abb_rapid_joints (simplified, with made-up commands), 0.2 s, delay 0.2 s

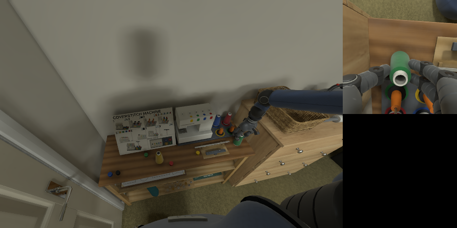R joints 92 79 -121 105 -61 -7 25, 556 -640 89, 1 0 -100, 2 100 0, 33, tips 0 -29 177, 15 25 178, -15 27 178. Torso joints 825. Base. Camera 134 -28 883, 69 -15 -71, -22 -98 -1
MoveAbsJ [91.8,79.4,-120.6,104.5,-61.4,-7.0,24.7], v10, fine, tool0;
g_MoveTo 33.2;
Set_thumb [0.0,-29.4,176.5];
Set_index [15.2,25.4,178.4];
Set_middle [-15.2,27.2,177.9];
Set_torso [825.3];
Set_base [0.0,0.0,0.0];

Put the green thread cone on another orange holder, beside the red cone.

MoveAbsJ [92.1,79.5,-120.4,104.8,-62.0,-7.0,24.7], v20, fine, tool0;
g_MoveTo 16.4;
Set_thumb [0.0,-17.0,172.8];
Set_index [15.2,15.3,175.3];
Set_middle [-15.2,18.1,175.9];
